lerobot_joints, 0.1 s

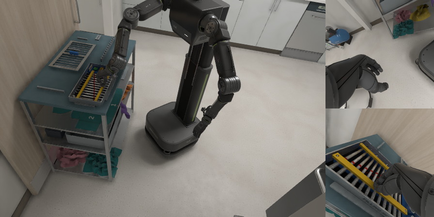R joints 80 -1 -116 52 58 -72 111, 632 -41 896, 1 0 -100, 74 -67 1, 0, tips 12 34 104, 19 39 105, 4 38 104, -8 34 50, -18 33 45. L joints 20 55 -118 76 -48 -34 150, 140 381 595, -26 0 -97, -97 0 26, 30, tips 13 -18 105, 18 -61 105, 3 -60 105, -10 -61 102, -23 -62 92. Torso joints 806. Base. Camera 1007 961 1807, -46 -53 -72, -82 56 11
{"right_j1.pos": 79.6, "right_j2.pos": -0.6, "right_j3.pos": -115.7, "right_j4.pos": 52.2, "right_j5.pos": 58.0, "right_j6.pos": -71.9, "right_j7.pos": 111.2, "right_grip.pos": 0, "right_thumb_x.pos": 12.1, "right_thumb_y.pos": 33.9, "right_thumb_z.pos": 104.4, "right_index_x.pos": 19.0, "right_index_y.pos": 39.3, "right_index_z.pos": 104.6, "right_middle_x.pos": 4.2, "right_middle_y.pos": 38.2, "right_middle_z.pos": 103.8, "right_ring_x.pos": -8.3, "right_ring_y.pos": 33.6, "right_ring_z.pos": 50.3, "right_little_x.pos": -17.7, "right_little_y.pos": 33.0, "right_little_z.pos": 45.3, "left_j1.pos": 20.2, "left_j2.pos": 55.2, "left_j3.pos": -118.3, "left_j4.pos": 75.5, "left_j5.pos": -48.1, "left_j6.pos": -34.4, "left_j7.pos": 150.0, "left_grip.pos": 37, "left_thumb_x.pos": 12.6, "left_thumb_y.pos": -17.9, "left_thumb_z.pos": 104.6, "left_index_x.pos": 17.7, "left_index_y.pos": -60.8, "left_index_z.pos": 105.1, "left_middle_x.pos": 3.4, "left_middle_y.pos": -60.3, "left_middle_z.pos": 105.3, "left_ring_x.pos": -10.4, "left_ring_y.pos": -61.3, "left_ring_z.pos": 102.3, "left_little_x.pos": -23.2, "left_little_y.pos": -62.4, "left_little_z.pos": 91.9, "t1.pos": 805.6, "forward.pos": 0.0, "left.pos": 0.0, "turn_left.pos": 0.0}

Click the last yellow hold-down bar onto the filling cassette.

{"right_j1.pos": 83.7, "right_j2.pos": 4.3, "right_j3.pos": -114.3, "right_j4.pos": 60.5, "right_j5.pos": 58.6, "right_j6.pos": -74.8, "right_j7.pos": 111.7, "right_grip.pos": 0, "right_thumb_x.pos": 14.6, "right_thumb_y.pos": 49.2, "right_thumb_z.pos": 98.8, "right_index_x.pos": 17.0, "right_index_y.pos": 32.4, "right_index_z.pos": 102.0, "right_middle_x.pos": 4.2, "right_middle_y.pos": 33.8, "right_middle_z.pos": 101.3, "right_ring_x.pos": -8.3, "right_ring_y.pos": 33.7, "right_ring_z.pos": 49.5, "right_little_x.pos": -17.3, "right_little_y.pos": 32.9, "right_little_z.pos": 45.1, "left_j1.pos": 20.2, "left_j2.pos": 55.4, "left_j3.pos": -118.4, "left_j4.pos": 75.9, "left_j5.pos": -48.0, "left_j6.pos": -34.7, "left_j7.pos": 149.8, "left_grip.pos": 37, "left_thumb_x.pos": 12.6, "left_thumb_y.pos": -17.6, "left_thumb_z.pos": 104.1, "left_index_x.pos": 17.6, "left_index_y.pos": -60.1, "left_index_z.pos": 105.2, "left_middle_x.pos": 3.4, "left_middle_y.pos": -60.2, "left_middle_z.pos": 105.3, "left_ring_x.pos": -10.4, "left_ring_y.pos": -61.2, "left_ring_z.pos": 102.3, "left_little_x.pos": -23.2, "left_little_y.pos": -62.3, "left_little_z.pos": 91.9, "t1.pos": 805.4, "forward.pos": 0.1, "left.pos": 0.1, "turn_left.pos": 0.0}
